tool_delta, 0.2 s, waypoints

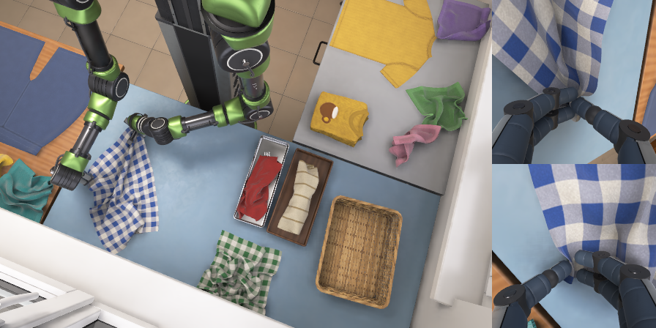R -632 1252 251, -1 100 0, 70 1 -72, 4, tips 0 -11 144, 12 9 145, -12 9 145. L -437 1220 438, -44 88 17, -77 -46 44, 0, tips 0 6 142, 12 -5 144, -12 -5 144. Base. Camera 1268, 1 97 23, 100 -1 0

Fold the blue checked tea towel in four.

R501501503500500500496t500512495i500492497m500493497 L500500500t500487493i500511494m500510495 B500500500
